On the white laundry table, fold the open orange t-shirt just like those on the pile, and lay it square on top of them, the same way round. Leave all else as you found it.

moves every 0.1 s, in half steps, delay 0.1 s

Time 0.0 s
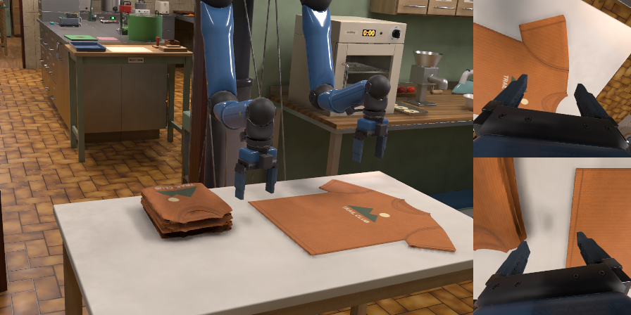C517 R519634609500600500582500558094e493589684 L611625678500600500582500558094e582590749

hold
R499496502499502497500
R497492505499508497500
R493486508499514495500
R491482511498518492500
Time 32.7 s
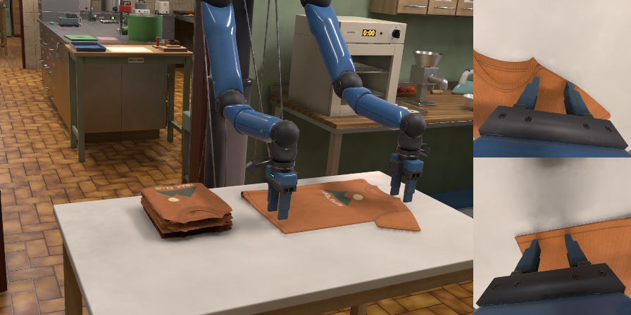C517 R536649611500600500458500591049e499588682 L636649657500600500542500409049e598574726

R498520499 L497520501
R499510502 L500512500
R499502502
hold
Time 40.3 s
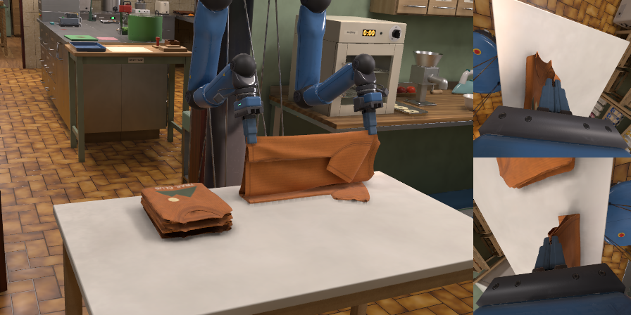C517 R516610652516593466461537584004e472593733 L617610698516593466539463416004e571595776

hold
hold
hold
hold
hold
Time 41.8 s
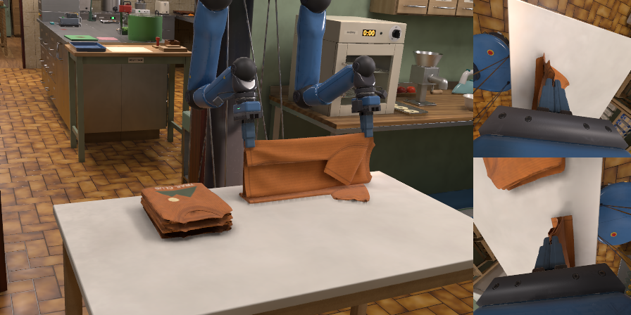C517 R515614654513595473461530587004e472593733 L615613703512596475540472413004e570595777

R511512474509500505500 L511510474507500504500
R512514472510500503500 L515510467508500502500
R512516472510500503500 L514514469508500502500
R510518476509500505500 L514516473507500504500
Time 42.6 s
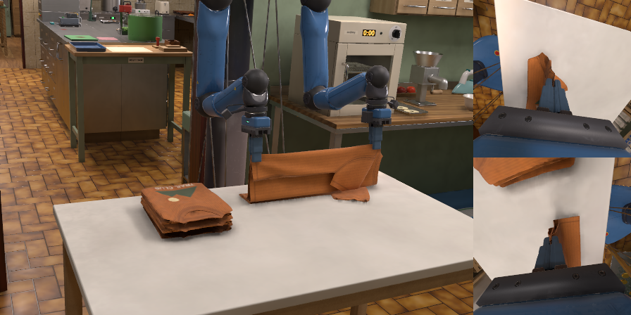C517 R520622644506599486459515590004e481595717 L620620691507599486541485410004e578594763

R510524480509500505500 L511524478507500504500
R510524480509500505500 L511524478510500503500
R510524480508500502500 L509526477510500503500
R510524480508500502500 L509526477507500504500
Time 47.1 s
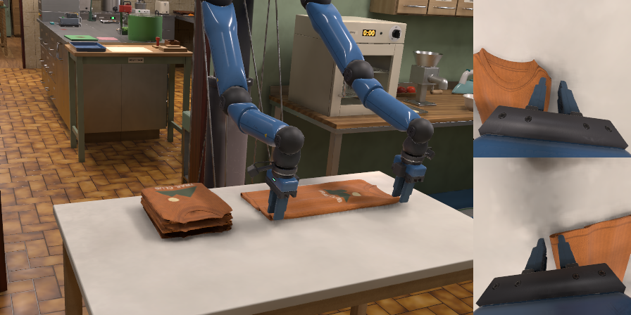C517 R535649611494599514459485590026e503584674 L636650658493599514541515410026e604563715

R509484477487500495500 L511484478488500493500
R509476482488500493500 L509476482487500495500
R506470485490500494506 L506470485489500496506
R503464490490500497500 L503466490490500497500
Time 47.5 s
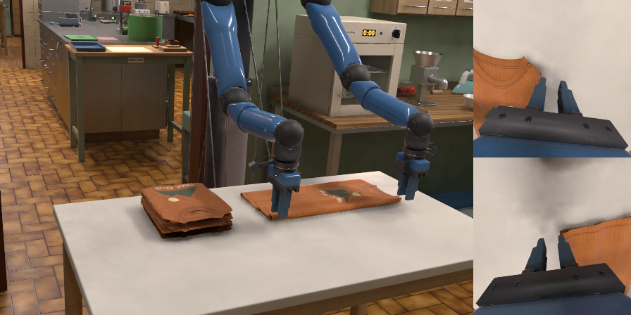C517 R537645607498600504458495591026e502584675 L638645653498600504541504409026e602566718

R503464495492500498510 L501466494493500496510
R503472499 L500472500
R500482500 L500482500
L500492500
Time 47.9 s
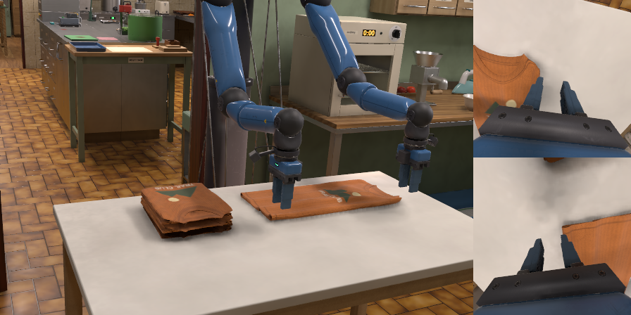C517 R537638606500600500458500591036e501585677 L638638652500600500542500409036e600570722

hold
hold
hold
R502498501
R505498503 B500498500
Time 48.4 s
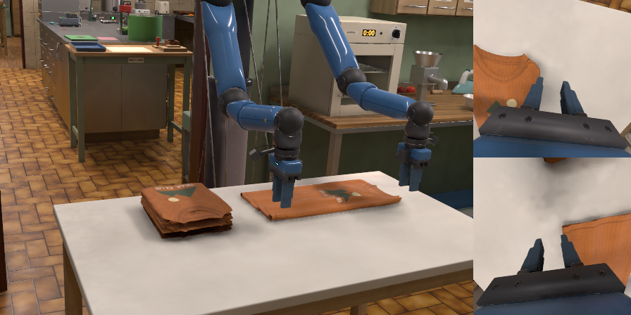C517 R537638606500600500458500591036e501585677 L638638652500600500542500409036e600570722

R507500504 B499496500
R509500505 B499494500
R512500507 B498492500
R518500509 B498490500
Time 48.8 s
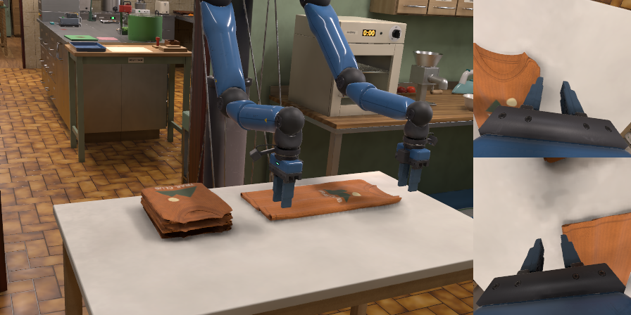C517 R538638606500600500458500591036e501585676 L637638651500600500542500409036e599570721

R520500510 B498489500
R522498511 B498487500
R526500511 B497486500
R528500512 B497486500
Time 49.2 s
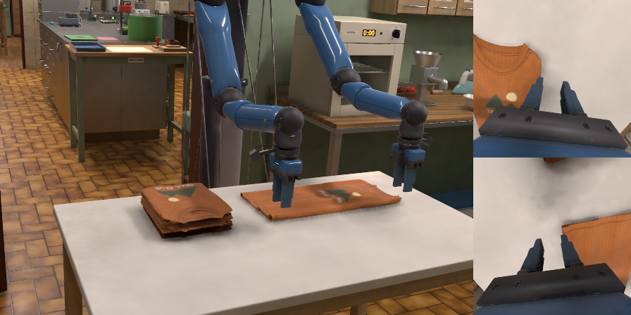C517 R537638606500600500458500591036e498585675 L632638649500600500541500409036e594570719

R527498514 B497485500
R529498515 B497484500
R527500514 B497485500
R526500511 B497486500
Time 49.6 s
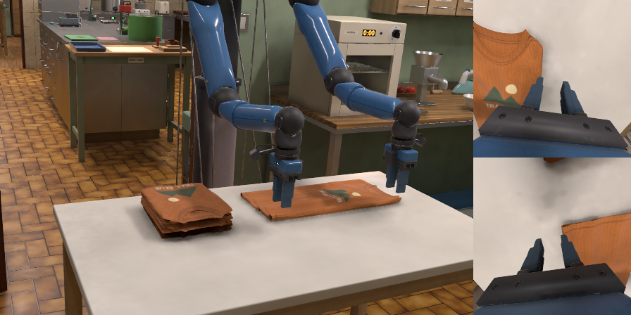C517 R537638606500600500458500591036e494584673 L626638646500600500542500409036e588570716

R526498511 B498486500
R525498513 B498486501
R523500512 B498488501
R520500510 B498489500
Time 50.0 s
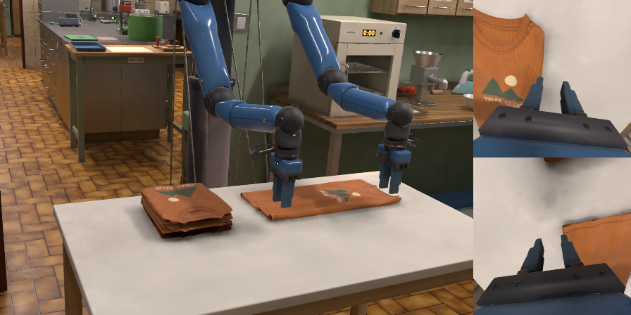C517 R538638606500600500458500591036e491584670 L620638644500600500542500409036e582570713

R515498509 B498491499
R514498508 B498492500
R510500506 B499494500
R508500502
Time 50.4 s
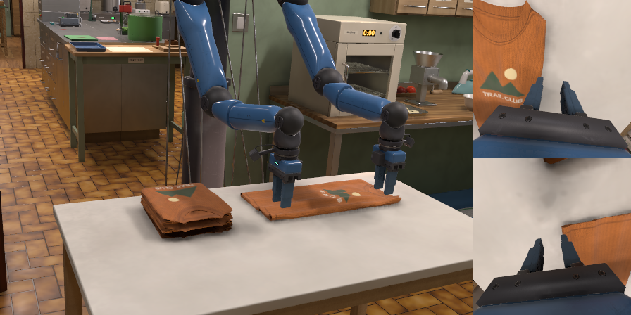C517 R537638606500600500458500591036e488583669 L616638642500600500542500409036e578570712

B500499500
hold
hold
hold
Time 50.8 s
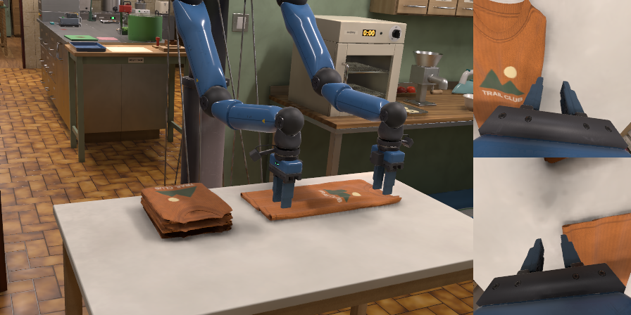C517 R538638605500600500458500591036e488583668 L616638642500600500542500409036e577570711

hold
R503498502500496500500 L494498506500496500500
R510496506500490500503 L490496513500490500503
R515494509500484500500 L486496520500486500500
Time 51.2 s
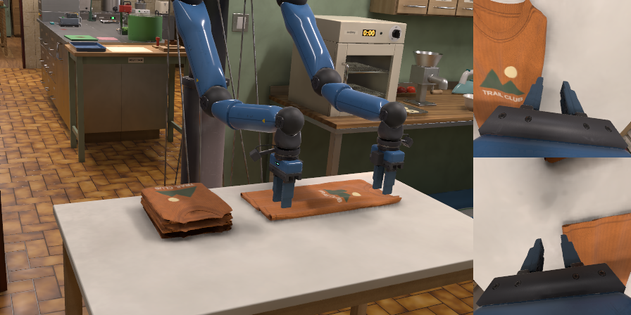C517 R538638606500600500457500590036e488583668 L615638642500600500543500410036e577571712

R520494514500480500506 L483496525500480500505
R525494517500476500500 L479494532500474500500
R528494519500472500503 L474494536500472500508
R532494521500468500500 L470494538500468500500
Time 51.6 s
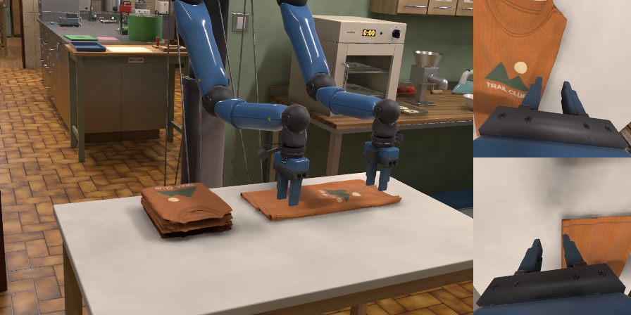C517 R542637608500600500444500583042e490583669 L611637647500600500556500417041e573577718

R535494523500466500504 L469496540500466500503
R537496524501464498500 L469496540500464500500
R536496526501464498503 L470498538502464501503
R536496526500466500500 L469498537502466501500
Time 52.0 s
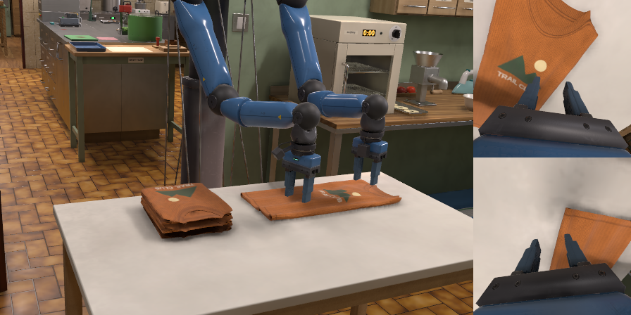C517 R550636613500600500424500566049e494582670 L605636656501600500575499434047e568584727

R537498524500466500503 L469498537500466500503
R537498524500464500500 L470500535500464500500
R536498526500464500500 L471500534499464502503
R536500526501466498500 L471500534499466502500
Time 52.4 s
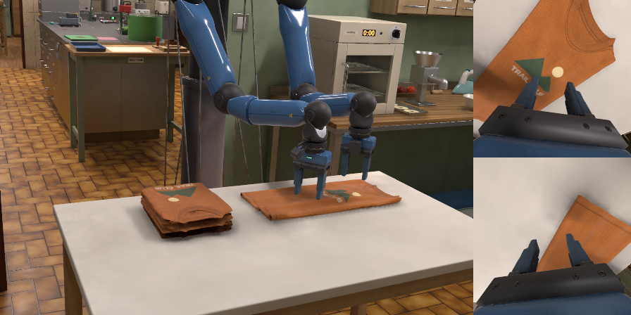C517 R558636619500600500410500543055e498580671 L598635664501600500590499457053e563588735

R537502527501466498504 L469500533502466501500
R536504529500464500500 L465502528502464501500
R536504529500464500500 L461504526500464500504
R537506527498466499500 L458506524500466500500
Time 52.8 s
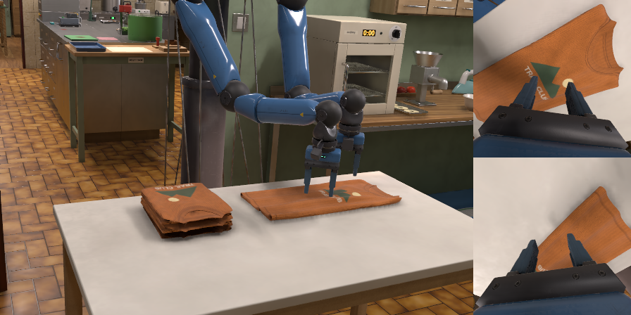C517 R566636625500600500401500517059e502578672 L591636671500600500599500483056e558592743

R536508529498466499504 L455508520500466500500
R535510530500464500500 L453512516500464500500
R536510529501466498500 L451514512502466501504
R535510528501468498500 L451512508500468500500
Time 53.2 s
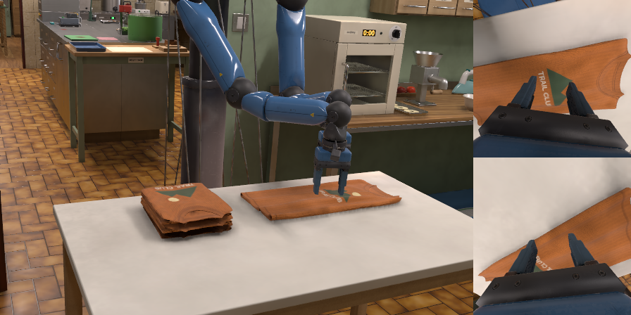C517 R574638631500600500401500489063e507576674 L581638676501600500599499511060e554594749

R533512527500470500503 L454512507500470500500
R528510524500474500500 L461512507499474502500
R523508521500478500500 L467510504499478502500
R517506515500484500500 L476508502500484500500
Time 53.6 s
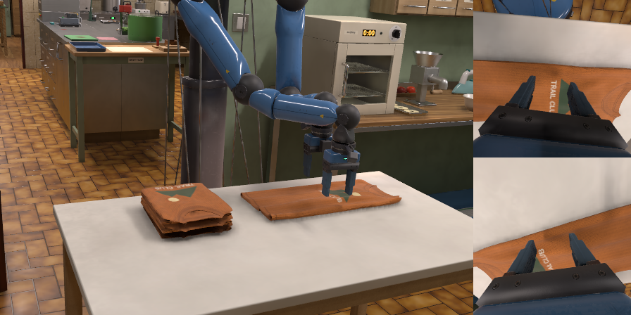C517 R582641637500600500406500467066e512573675 L571640677500600500594500533064e551594754

R513504510501488498500 L482506503500488500503
hold
R502500501
L498498499
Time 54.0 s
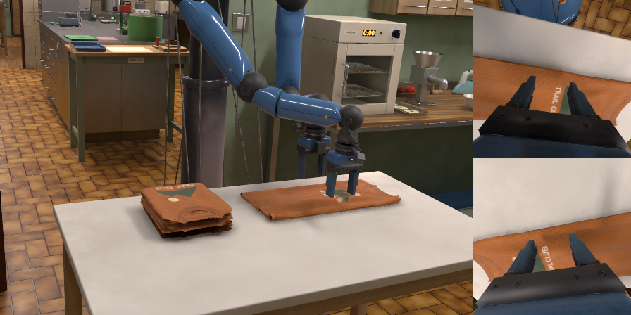C517 R584642639500600501409500458066e514572676 L567642678500600500591500542064e550595755

L498498499500500500503
L500500500
hold
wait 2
R500508500 L499508502
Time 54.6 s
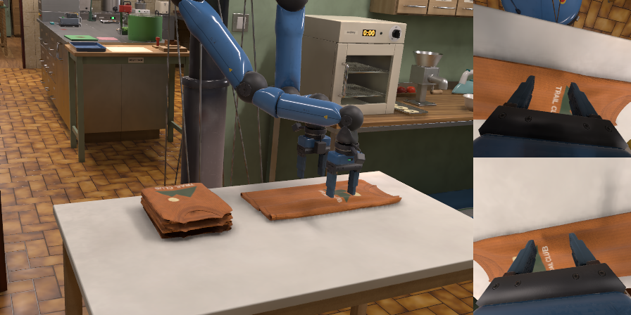C517 R584642639500600501409500458066e514572676 L567642678500600500591500542067e550595755

R500518500 L499518502
R501524498 L499526502
R501528498 L498530503
R501532498 L498532503
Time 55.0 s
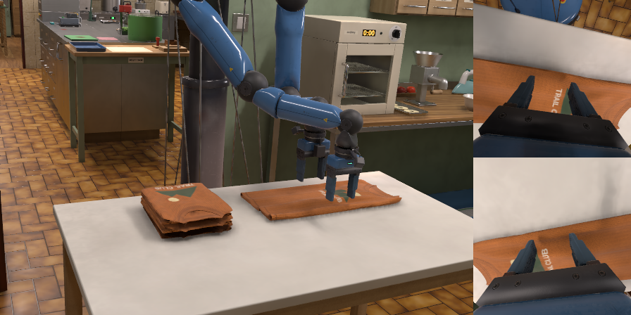C517 R585645639500600501409500458066e515571675 L567645678500600500591500542067e550595756

R501532498 L498530503
R501526498 L498526503
R498520499 L499520502
L499510502500500500497
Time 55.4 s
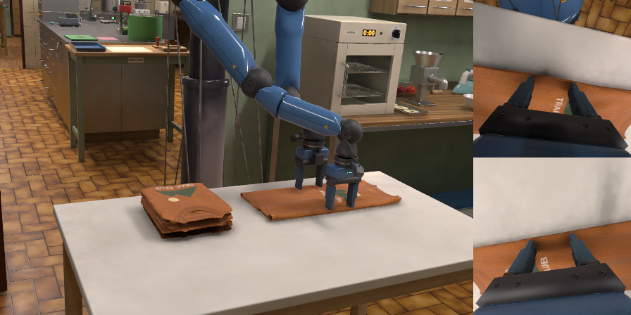C517 R585652639500600501409500458065e518568674 L566652679500600500591500542067e550595757

R500502500
hold
hold
hold
hold
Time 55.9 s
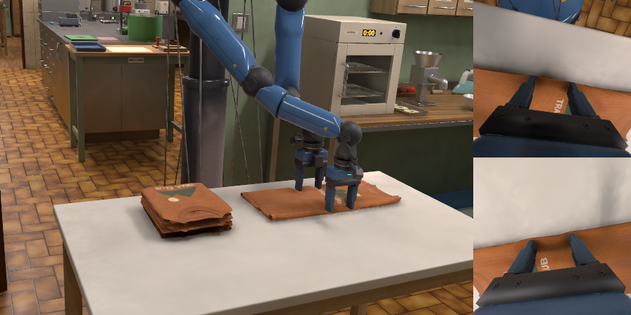C517 R585653639500600501409501458065e518567673 L566653679500600500591500542064e550595757

R500502500499500502493 L502502501500500500494
hold
R498504499500500500493
L500502500
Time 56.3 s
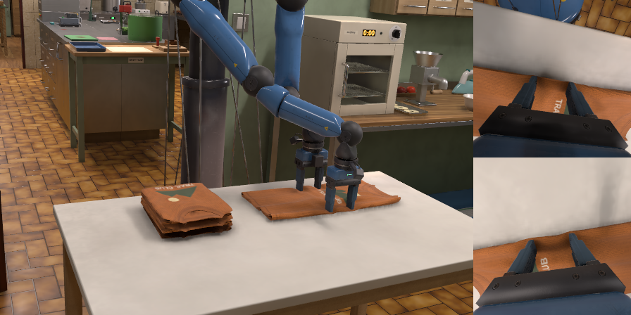C517 R585653639500600500409500458063e519567673 L566653679501600500591500542058e550595757

R499502502
hold
R499504502500500500493 L500502500502500501494
hold
R498502499
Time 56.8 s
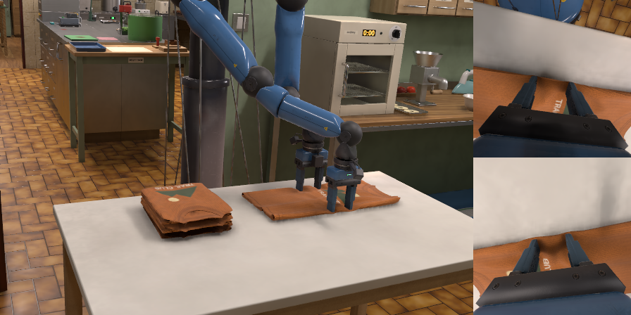C517 R585653639500600500409500458052e518567673 L566653679500600500591500542058e550595757

hold
hold
hold
R499502502500500500495 L500502500500500500493
hold
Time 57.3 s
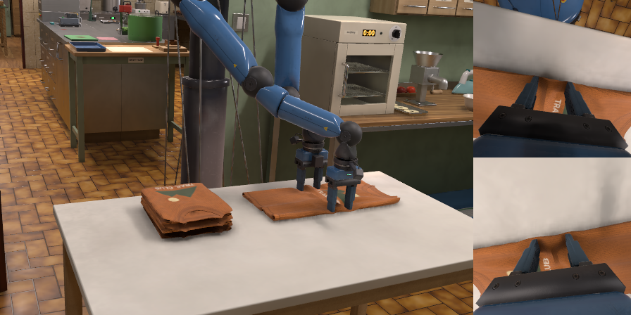C517 R585653639500600500409500458052e518567673 L566653679500600500591500542052e550595757

R500502500500500500495
hold
hold
hold
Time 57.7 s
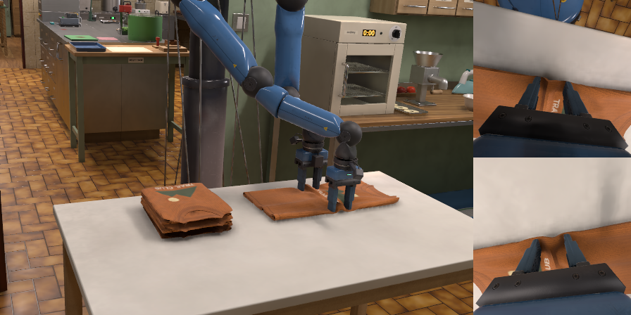C517 R585653639500600500409500458047e518567673 L566653679500600500591500542046e550595757

R499502502500500500493 L500502500500500500494
hold
hold
hold
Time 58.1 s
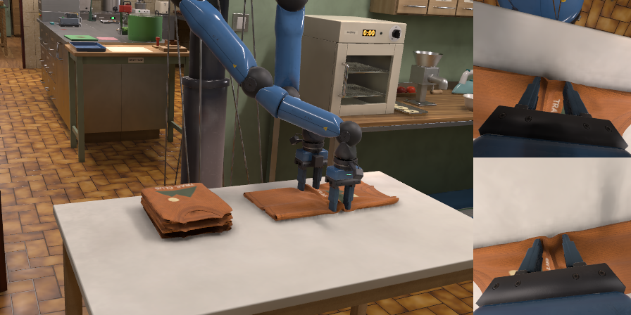C517 R585653639500600500409500458040e518567674 L566653679500600500591500542045e550595757

hold
hold
R498502499500500500494 L502502501500500500494
hold
hold
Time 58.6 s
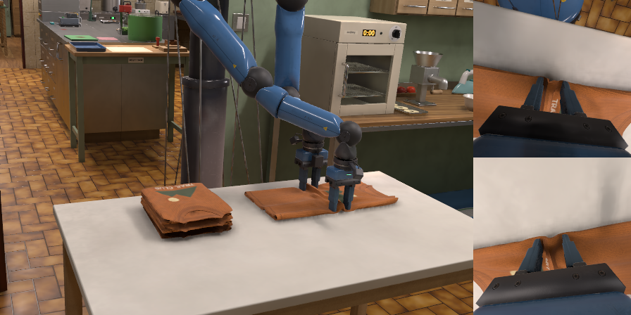C517 R585653639501600500409501458040e518568674 L566653679500600500591500542034e550595757

hold
hold
hold
hold
hold
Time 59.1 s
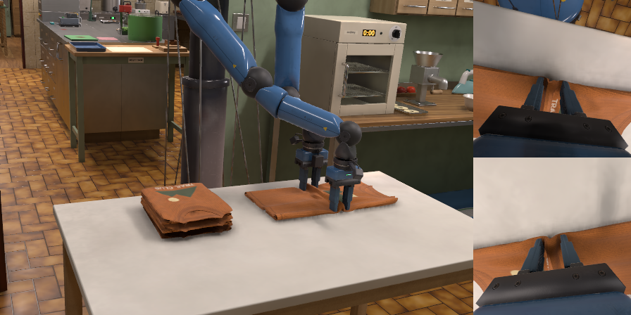C517 R585653639501600500409501458034e518568674 L566653679500600500591500542034e550595757

R499504502499500502494 L499502502502500501494
hold
hold
hold
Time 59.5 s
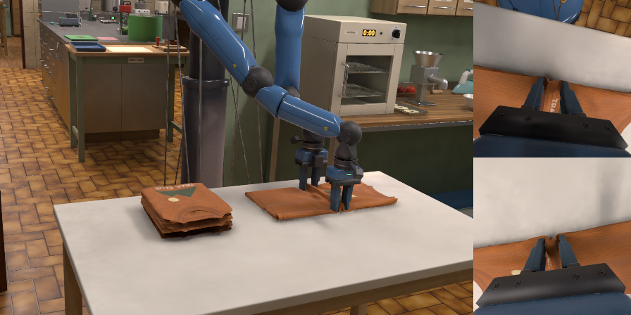C517 R585653639500600500409500458029e518567674 L566653679500600500591500542029e550595757

hold
hold
R499502502502500501493 L500502500500500500493
hold
hold
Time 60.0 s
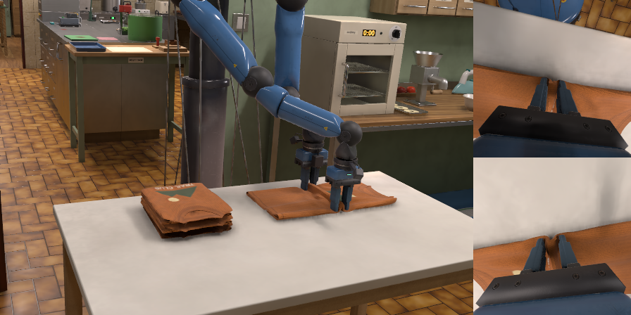C517 R585653639500600500409500458029e518567673 L566653679500600500591500542022e550595757

hold
hold
hold
R498504499500500500494 L502502501500500500494
hold
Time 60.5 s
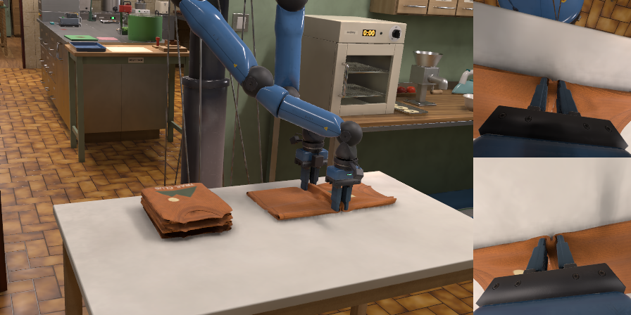C517 R585653639500600500409500458017e518567673 L566653679500600500591500542022e550595757

hold
L500504500
R499502502500500500493 L500504500500500500493
L500502500
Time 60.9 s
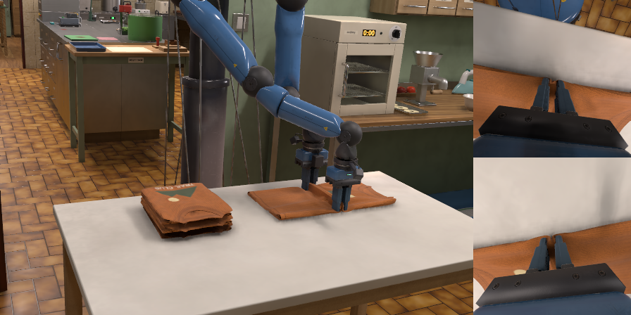C517 R585653639500600500409500458011e518567673 L566653679500600500591500542011e550595757

hold
hold
R498504499500500500495 L500502500502500501494
R498504499500500500495 L500502500502500501494
hold
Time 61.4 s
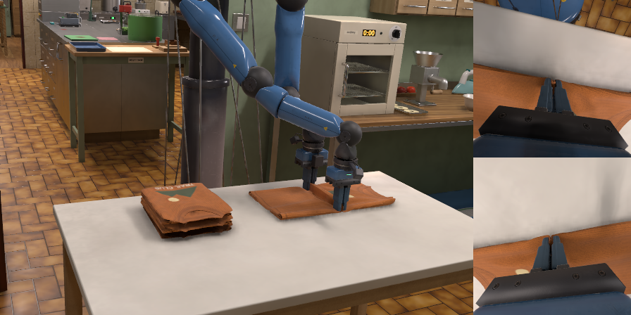C517 R585653639501600500409501458008e518567674 L566653679500600500591500542007e550595757

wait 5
R497500501 L500500500
R497488501e502484501 L500488500e499486502
R500472500e504464500 L500472500e499468502
R502456501e502458501 L500458500e499458502
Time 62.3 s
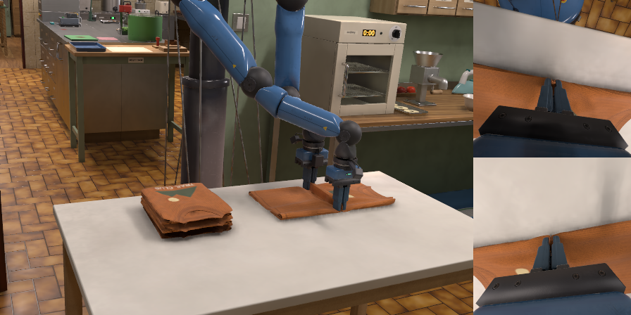C517 R585652639500600500409500458008e518567674 L566652679500600500591500542007e550594757

R499446502e496464502 L499448502e499458502
R497448501e496462502 L499448502e499458502
R497454501e500458500 L499454502e499458502
R499458502e503456499 L500456500e500458500
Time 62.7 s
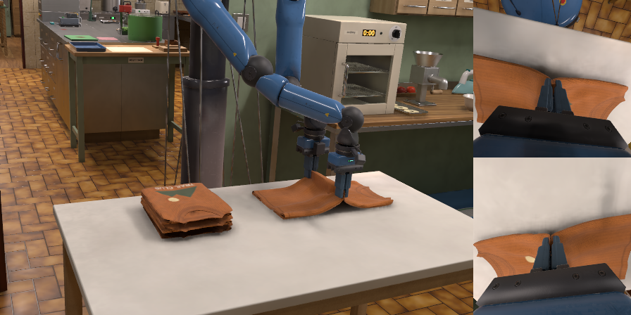C517 R585641639500600500409500458008e517558674 L566641679500600500591500542007e550584757

R500460500e503456499 L500458500e500458500
R500458500e503458499 L500458500e500458500
R500458500e503456499 L500460500e500458500
R499466502e507452497 L500466500e500458500
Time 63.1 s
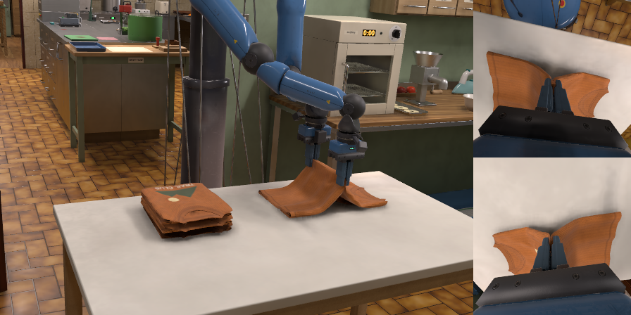C517 R585632639500600500409500458008e517548674 L566632679500600500591500542007e550575757

R499480502e507462497 L500480500e499470502
R500494500
L500500500
hold
